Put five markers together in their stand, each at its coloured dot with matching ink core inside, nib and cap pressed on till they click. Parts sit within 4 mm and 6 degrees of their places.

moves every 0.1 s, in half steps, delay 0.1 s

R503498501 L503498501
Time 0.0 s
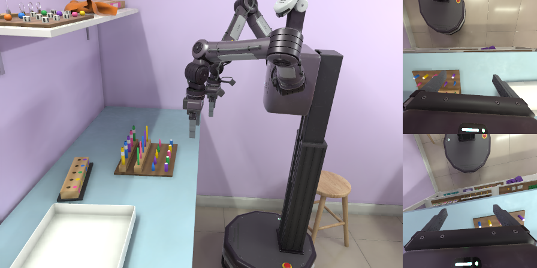C524 R521629605500600500487500401110e557510654 L500616516500600500487500401110e563530480

R503494501 L503492501
R503480501e497484499 L503478501e497480503
R503466503e495468498 L503466503e494464502
R503464503e494464496 L503462503e494460502
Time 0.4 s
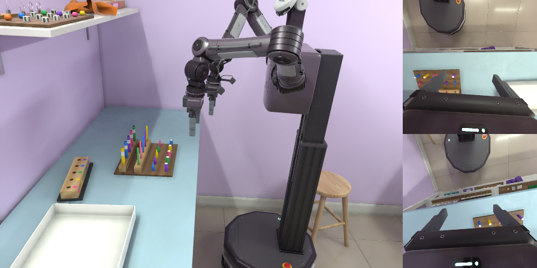C524 R520626605500600500487500401110e557509654 L500613516500600500487500401110e563529480

R503474501e494474496 L503472503e494472502
L503488501e494488502
hold
hold
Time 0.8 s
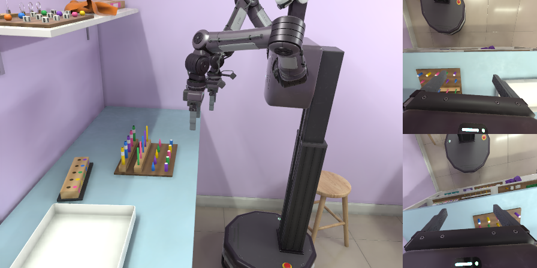C524 R521622605500600500487500401110e557502654 L500608516500600500487500401110e563522479

hold
hold
hold
B499501496
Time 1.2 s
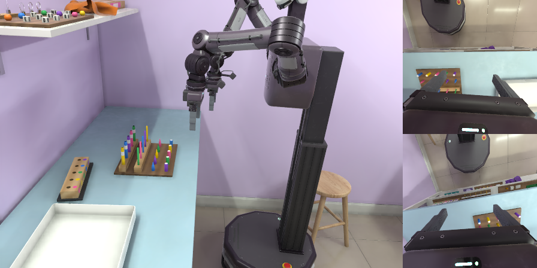C524 R520622605500600500487500401110e557503654 L500608516500600500487500401110e563523479

B498503490
B496506483
B494508477
R504498501 B492510470
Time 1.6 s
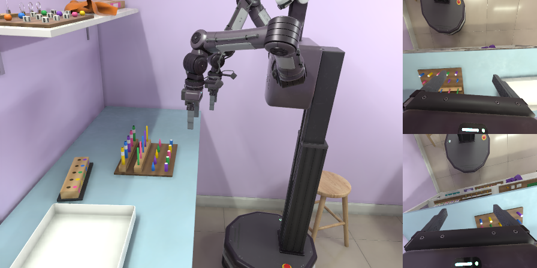C524 R522622606500600500484500401110e559503654 L498608519500600500483500401110e560523479

B491512464
B490514458
B489516453
B488518448
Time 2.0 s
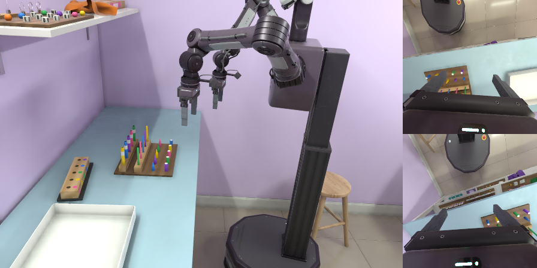C524 R528622611500600500472500404110e570502654 L494608527500600500472500404110e552523480

B487519443
B486521438
B485522434
B484523431
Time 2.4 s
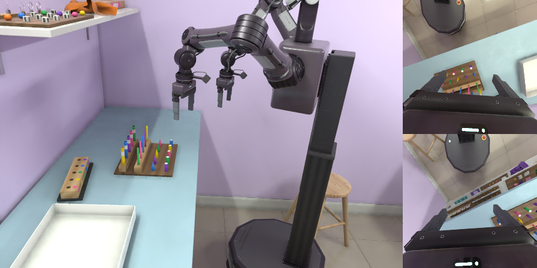C524 R537622616500600500455500411110e586502651 L488608540500600500455500411110e537523483

B484525427
B483526424
B482527421
B482527420
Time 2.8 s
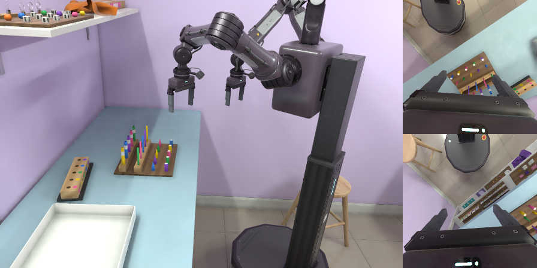C524 R550622621500600500436500424110e605502644 L485608558500600500435500424110e520523491

B482528419
B482528418
B482528418
B482528419
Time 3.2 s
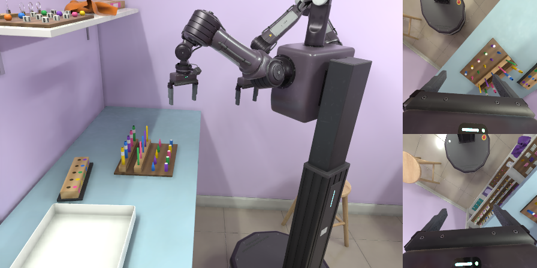C524 R566622622500600500418500442110e624503630 L486608578500600500418500442110e503523504

B482527419
B482527420
B483526423
B483526425
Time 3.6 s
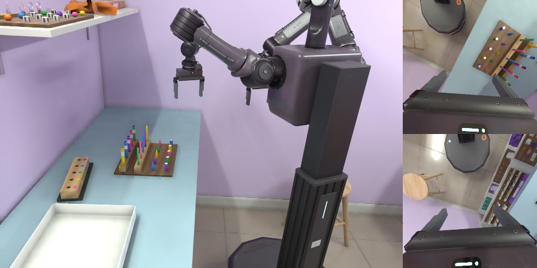C524 R580622620500600500406500465110e639503613 L493608596500600500406500465110e491523521

B484525427
B484523431
B485522435
B486520440
